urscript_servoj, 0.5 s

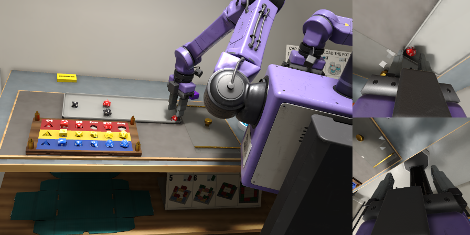R joints 120 19 86 109 86 105 -126, 357 19 1114, 0 0 -100, 0 -100 0, 94. L joints 136 -11 -27 114 58 -43 94, 437 369 912, 0 0 -100, 69 72 0, 39. Torso joints 770. Base. Camera -661 319 1519, 86 3 -50, 15 -97 19
servoj([2.0995, 0.3373, 1.4937, 1.8939, 1.5002, 1.8312, -2.1960]) # right
rq_move(0) # right
servoj([2.3715, -0.1930, -0.4767, 1.9889, 1.0068, -0.7548, 1.6393]) # left
rq_move(149) # left
set_torso([0.770])
set_base([0.000, 0.000, 0.0000])

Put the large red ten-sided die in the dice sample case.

servoj([2.0997, 0.3379, 1.4940, 1.8948, 1.5003, 1.8311, -2.1957]) # right
servoj([2.3150, -0.1610, -0.4556, 1.9709, 1.0175, -0.6915, 1.5985]) # left
set_base([0.000, 0.000, -0.0003])
